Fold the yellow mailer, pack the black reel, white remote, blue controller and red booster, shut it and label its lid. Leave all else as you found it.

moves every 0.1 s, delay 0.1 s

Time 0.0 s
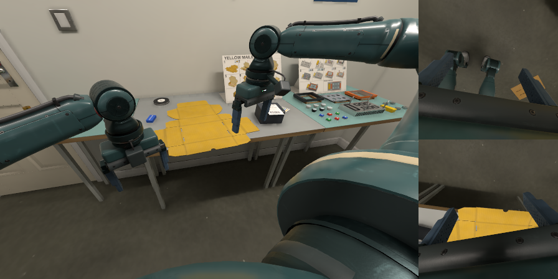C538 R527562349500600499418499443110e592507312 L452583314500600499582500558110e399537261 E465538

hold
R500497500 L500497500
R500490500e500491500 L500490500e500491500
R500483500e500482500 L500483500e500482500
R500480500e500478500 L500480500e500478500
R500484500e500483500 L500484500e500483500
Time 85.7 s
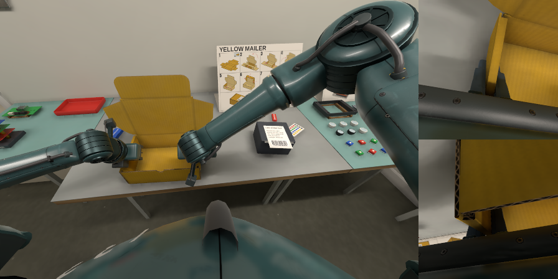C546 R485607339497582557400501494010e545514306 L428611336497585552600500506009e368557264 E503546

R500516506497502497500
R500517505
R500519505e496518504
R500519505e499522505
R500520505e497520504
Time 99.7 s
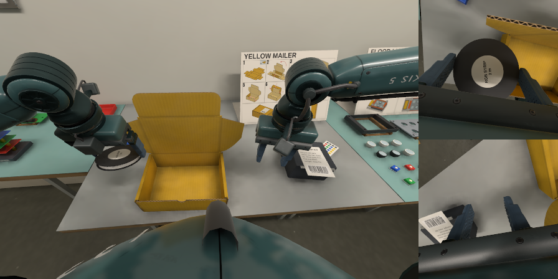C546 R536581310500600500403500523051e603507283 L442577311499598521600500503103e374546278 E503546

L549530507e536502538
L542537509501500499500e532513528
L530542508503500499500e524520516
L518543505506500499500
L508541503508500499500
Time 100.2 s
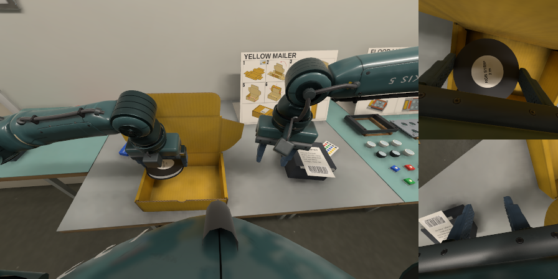C546 R536581310500600500403500523051e603507283 L465593313499597523600501503103e391550297 E503546

L502536501508500499500
L500528500507500500500
L499521500506500500500
L500513500504500500500
L500508500503500500510
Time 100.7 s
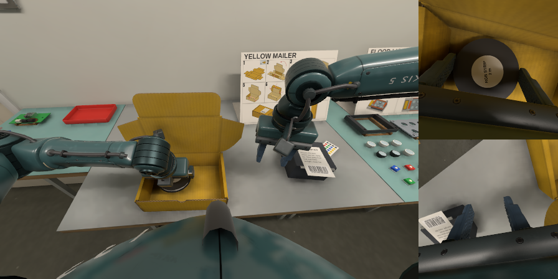C546 R536581310500600500403500523051e603507283 L467610314499594535600500503103e393559295 E503546

L500505500
hold
hold
hold
hold
R508505500500503500500 L500491500498500500500
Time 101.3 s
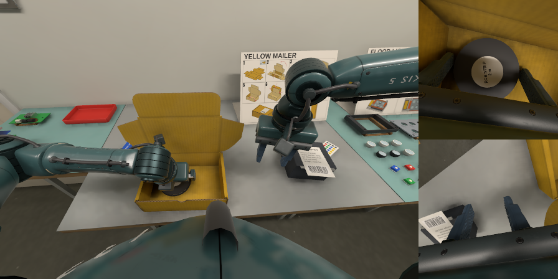C546 R536581310500600500403500523051e603507283 L467613314499593538600500503110e392561294 E503546

R519510502500506500500 L499479499496500500500
R537511510500511500500 L499464497490500500500
R551509520500514500500 L496454495484500500500e497473507
R560506528499516500500 L487456494483498499500e491472500
R564503532499517500504 L476465493486496499491
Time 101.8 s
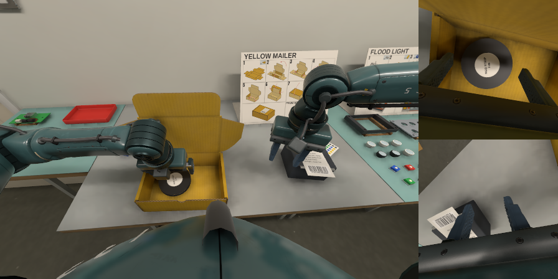C546 R546584313500600500406500534051e611512276 L467602313499596528600500503110e392554296 E503546

R564501533500517499500e516509480 L463478492490494500500
R565501533500517499503e511508486 L455487492493493500477
R565501535500517499500e508514493 L452492492495492500500
R564503534500517499500 L452492491496492500478
R562506533500516499500 L453491492496492500500
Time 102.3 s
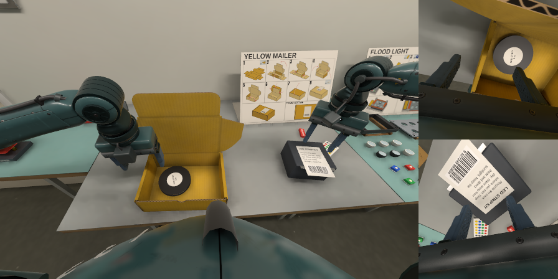C546 R583586332499600499422500563058e619519268 L448587309500600508599499514086e377545283 E503546

R557510531500515499505 L453491492496492500478
R545519525501512499500 L456492493496493500500
R532525519501508499513 L462493494496494500478
R518520511501504499500 L475496496497496500500
R507510506501502500500 L487498498
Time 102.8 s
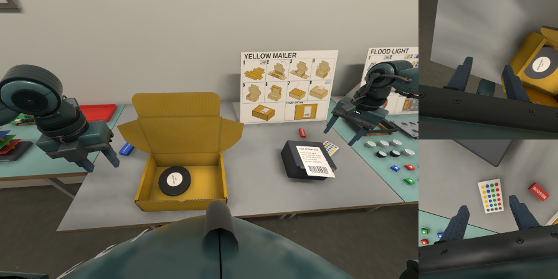C546 R609593345500600499439500580072e618524273 L425583305500600501596500526047e365540261 E503546

R502503502 L496499499500499500500
R500500501500500500500 L499500500
hold
R499500501
R500501501 L500500500
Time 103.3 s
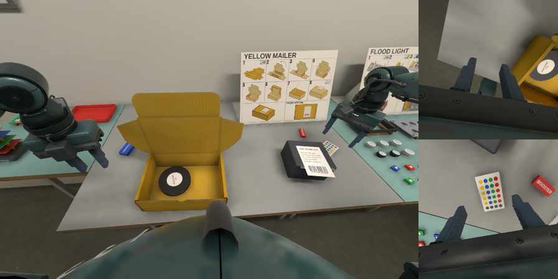C546 R611596347500600500441500581076e617526274 L422582305500600500596500528040e364539257 E503546

R500507502
R500514503
R500523504
R501528504
R501528503
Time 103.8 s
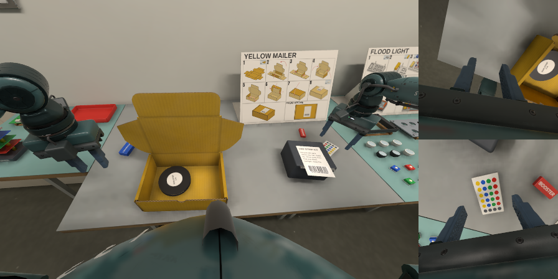C546 R611601348500600500441500581076e616528276 L422582305500600500596500528040e364539257 E503546

R500524502
R499518501e497505504
R500512500e498501502
hold
hold
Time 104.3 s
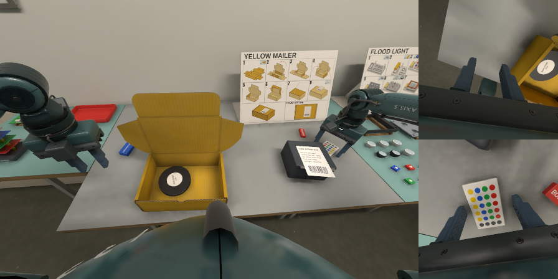C546 R611612349500600500441500581076e614532279 L422583305500600500596500528040e364539257 E503546

hold
R500502499500500500461
hold
hold
hold
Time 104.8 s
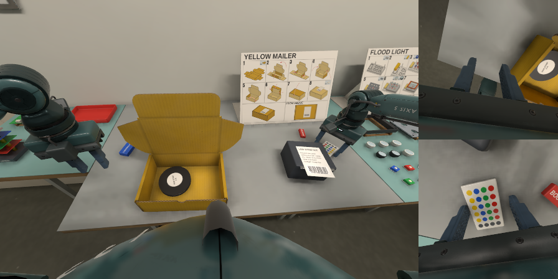C546 R611613349499600501441499581063e615532279 L422583305500600500596500528040e364539257 E503546

hold
hold
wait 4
R502493499
R502482499
R499466500
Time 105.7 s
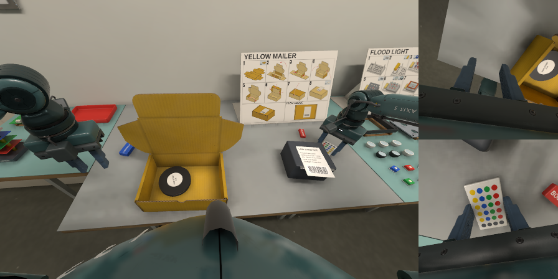C546 R611612349500600500441500581049e615532278 L422583305500600500596500528040e364539257 E503546

R496456498499498500500
R487452494500495500500
R477456488500493500500
R463469480500490500500e505483487
R452482474499488500500
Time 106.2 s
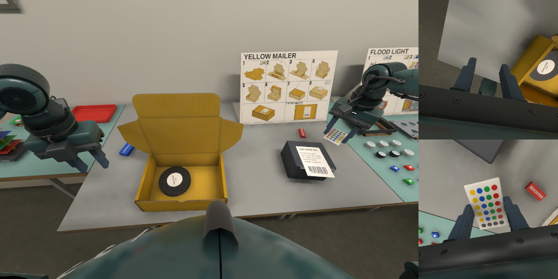C546 R606591346500600501436500577049e617524273 L422583305500600500596500528040e364539257 E503546

R446492470499487500500
R443496469500487500500
R442499469500487501500
R442499469500486501500e495493505
R442499469500486501500e491490510
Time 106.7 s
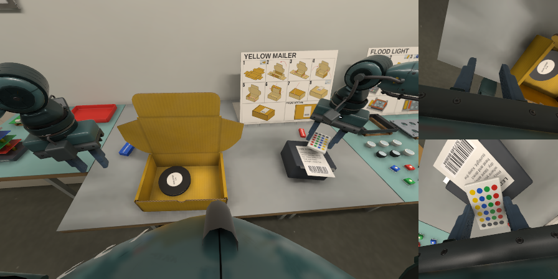C546 R579586331501600500420500561049e619519269 L422582305500600500596500528040e364539257 E503546

R441499468500487501500e487489515
R441499468499487501500
R442499469499486501500
R441499473500486501500
R439500478500486501500e462487534
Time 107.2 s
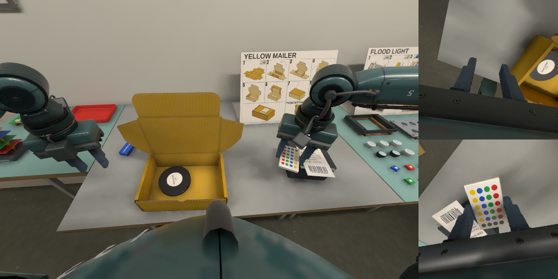C546 R549585315500600500408500539049e612514277 L422582305500600500596500528040e364539257 E503546

R436501486500487501500e452487538
R435502494500487501500e445491538
R434503500500487501500
R435505504500487501500
R437509510499487501500
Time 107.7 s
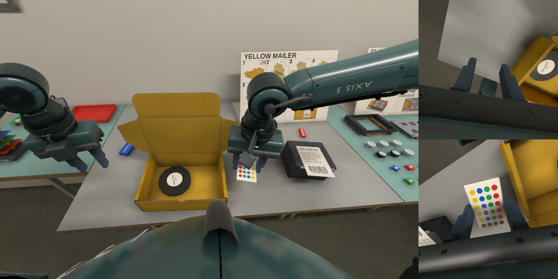C546 R517586308501600500401501516049e587509296 L422582305500600500596500528040e364539257 E503546

R443514517499488500500
R456522518500491500500e455515515
R470529515501494501500
R485536509
R495539504
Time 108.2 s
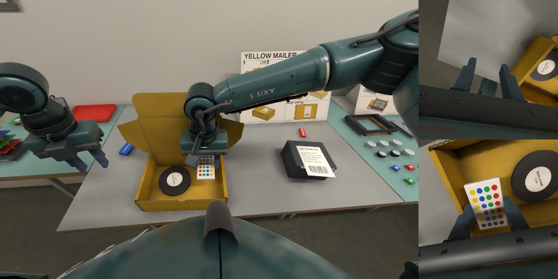C546 R491594314501600499400501498049e561516306 L422582305500600500596500528040e364539257 E503546

R500536501
R500528500500499500500
R500518501
R501511501500500500510
R500505500
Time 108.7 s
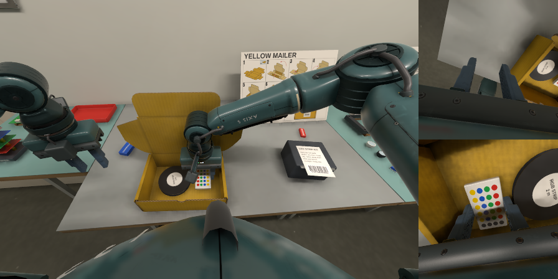C546 R490610315500600500400500497049e557525308 L422582305500600500596500528040e364539257 E503546

hold
hold
hold
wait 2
R500493500 L492504501500494500500
R500483499 L483507505500487500500
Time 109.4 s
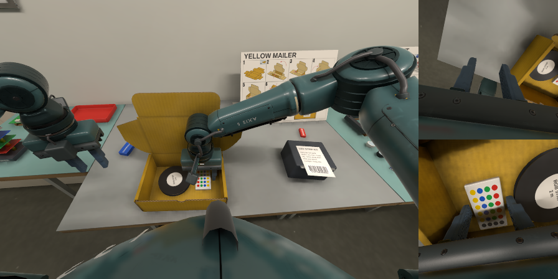C546 R490611315500600500400500497059e557526308 L422582305500600500596500529040e364539257 E503546

R501467498 L474509516500477500500
R503457496 L471509529500469500506
R511455494500502500500e517470491 L474507543500464499500
R522460492500504500500 L480503551500464499519
R538470492500507500500 L492501553500466500500
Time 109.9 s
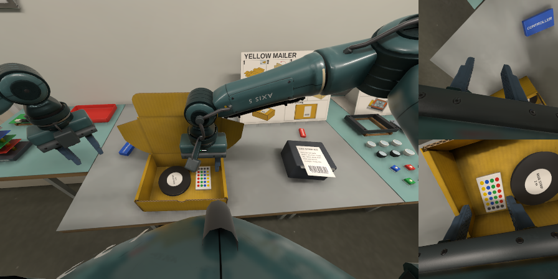C546 R493593313500600500400500499059e562516306 L409587319500600500570500571050e364540256 E503546

R551480492500510500493 L503502550501468500518e517506541
R559486492500511500500 L513507545501471500500
R559487492500511499490 L517512541501474500519
R553489493499510499500e549495471 L517520534500480500500
R544491494499509499494 L514524526501487500507
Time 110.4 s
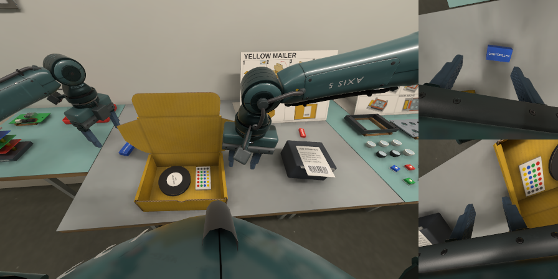C546 R519583309500600501401500516046e588509295 L412591342500600500525500597086e372544276 E503546

R529494496 L509519515501493500500
R515497498500503500500 L504509507
L501503503
hold
L500500500500500500500
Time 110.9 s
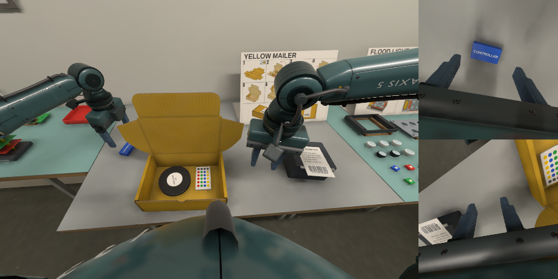C546 R530581307499600500403499523040e600509287 L415597348500600500516500599088e377547282 E503546

hold
L500501500
L500506500500501500500
L500513499500503500500
L500522498500504500500
L500528498500504500500
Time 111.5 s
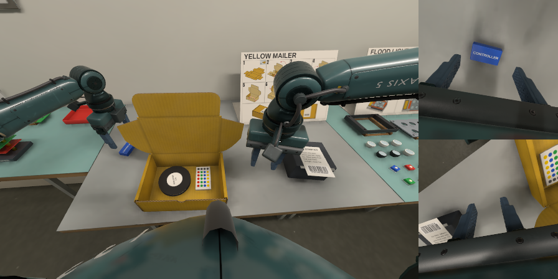C546 R530581307500600500403500523040e600509287 L415600348500600500518500598088e377548282 E503546

L500529498500503500500
L501525499500502500500
L501517500
L500511500
L500505500
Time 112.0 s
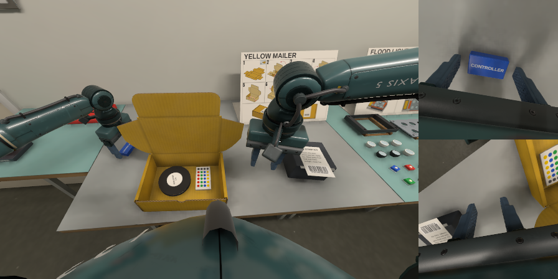C546 R530581307500600500403500523040e600509287 L415613347500600500522500597088e377553281 E503546

hold
hold
L500500500500500500461
hold
hold
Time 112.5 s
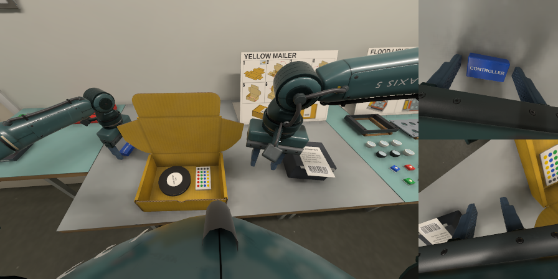C546 R530581307500600500403500523040e600509287 L415614347500600500522500597081e377553281 E503546

hold
hold
hold
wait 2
L500491500
L500481500
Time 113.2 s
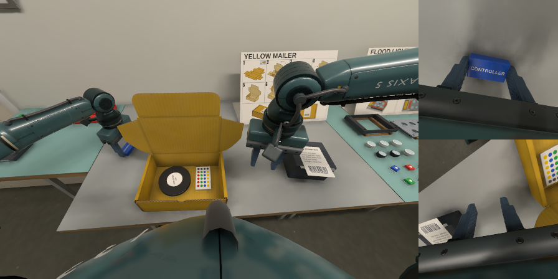C546 R530581307500600500403500523040e600509287 L415614347500600500522500597061e377553281 E503546

L499466499500501500500
L498456495500502500500e495483498
L493452486500506500500e490480491
L488456475500510501500
R500500500 L482468462500515501500
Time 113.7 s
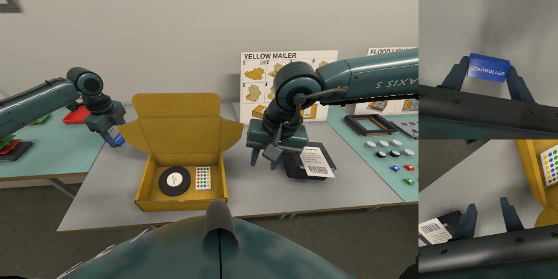C546 R530581307500600500403500523040e600509287 L414597344500600500526500596061e375547279 E503546

L481481451499518500500
L490491443499520500500
L504496441499521500500
L520499444499522501500
L532500450499521500500
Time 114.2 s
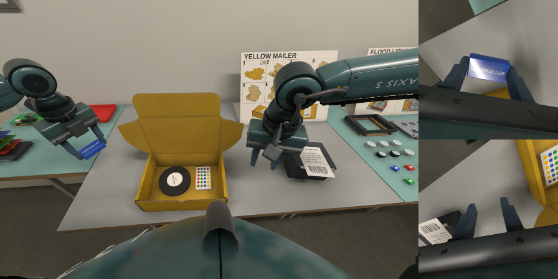C546 R530581308500600500403500523040e600509287 L409586320500600501555500583061e365540259 E503546

L545501464499521500500
L555502478499521500500
L563503488499522500500e520511554
L565502492500521499500
L566501493500521499500
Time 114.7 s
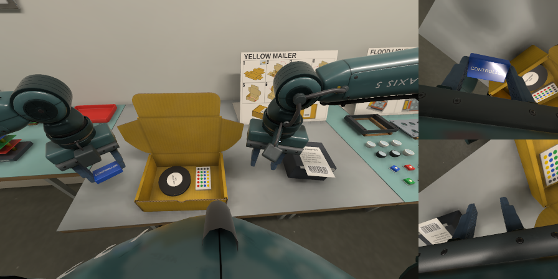C546 R530581307500600500403500523040e600509287 L432587303499600500582501557061e368542267 E503546

L566502493500521499500
L567502494500521499500e554506559
L567503494500520499500e560494553
L565506496500519500500
L561512498500516500500
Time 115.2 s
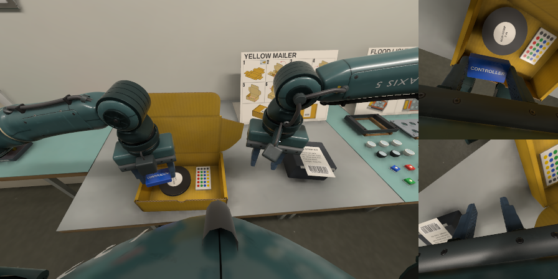C546 R530581307500600500403500523040e600509287 L467587300500600500597500523061e393545298 E503546

L549521500500512499500
L534529500500508499500
L517537501
L506540501500501499500
L501536501
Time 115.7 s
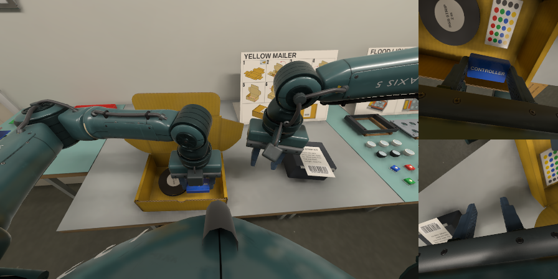C546 R530581308500600500403500523040e600509287 L488600299499600500600501503061e414551309 E503546

L500528500
L500519500
L500511500500500500510
hold
L500501500
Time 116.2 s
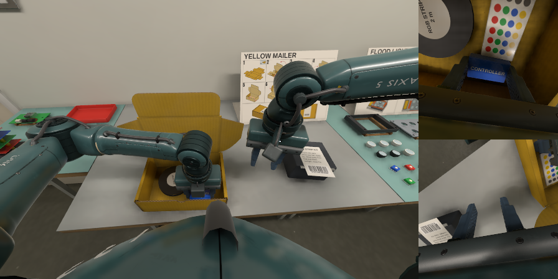C546 R530581307500600500403500523040e600509287 L489613299500600501600500503063e414559307 E503546

hold
hold
hold
R510504503500505500500 L500491500
R522507507500512500500 L499480500
R535509518500521500500 L499465500e500478506
